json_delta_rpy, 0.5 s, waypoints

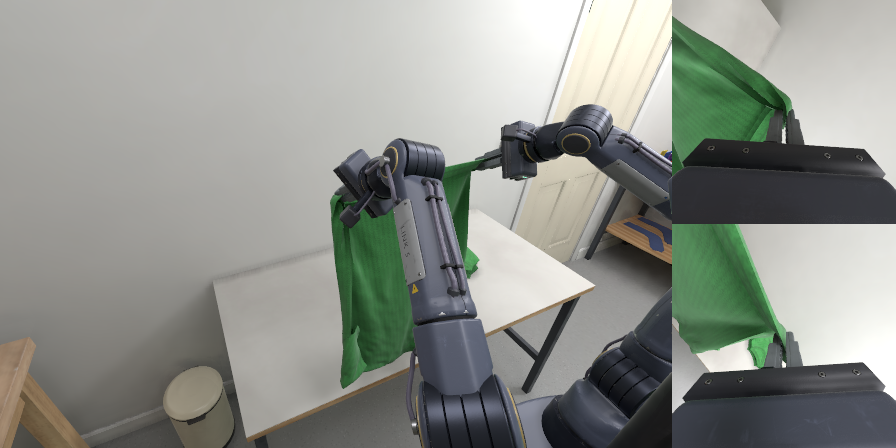R 470 -84 691, 82 9 -57, 57 -29 77, 5. L 469 271 690, 81 8 -57, 47 47 74, 5. Base. Camera -78 530 1016, 77 -34 -55, -41 -91 -1

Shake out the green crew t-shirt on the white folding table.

{"right": {"position": {"x": 83.0, "y": 0.2, "z": 37.1}, "rotation": {"roll": 0.0, "pitch": 0.1, "yaw": 0.0}, "grip": 0.06}, "left": {"position": {"x": 83.9, "y": 1.1, "z": 37.2}, "rotation": {"roll": 0.1, "pitch": 0.0, "yaw": 0.1}, "grip": 0.00}, "base": {"forward": -0.1, "left": 0.0, "turn_left": 0.0}}
